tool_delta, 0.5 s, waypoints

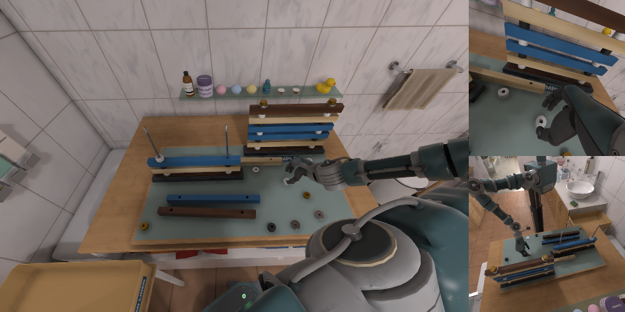R 220 595 400, -33 94 7, 21 0 98, 40, tips 15 19 124, 24 74 126, 6 74 125, -10 40 66, -22 39 59. Base. Head -32 50. Camera 1515, 0 76 65, 100 0 0

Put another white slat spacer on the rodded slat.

R486501539500500500499t500500500i500500500m500501500r500500500l500500500
